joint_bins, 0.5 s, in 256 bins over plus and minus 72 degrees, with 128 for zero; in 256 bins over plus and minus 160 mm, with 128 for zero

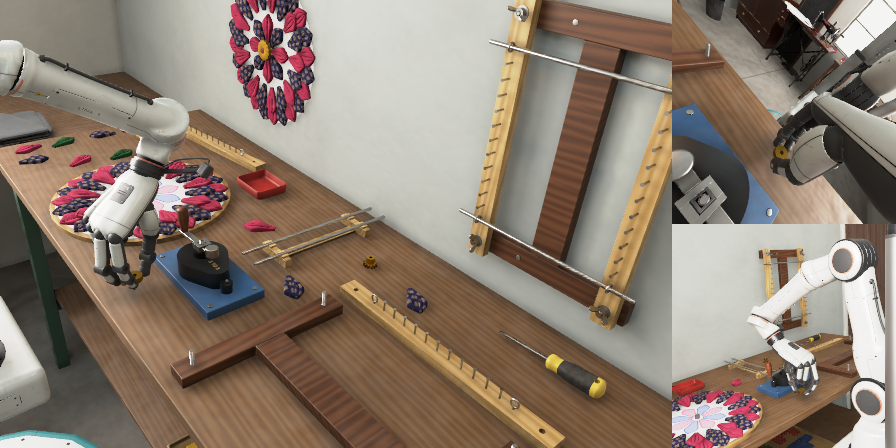R joints -1 5 116 -49 116 126, 383 -54 836, 1 1 -100, -95 -32 -1, 19, tips 22 42 176, 34 82 178, 9 84 178, -15 61 80, -31 60 72. Torso joints 335. Base. Camera 39 -1012 1524, 58 64 -50, 76 -64 5

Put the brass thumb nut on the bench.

128 130 130 131 123 131 8 128 124 129 128 130 129 128 130 129 128 128 128 128 128 128 128 128 128 128
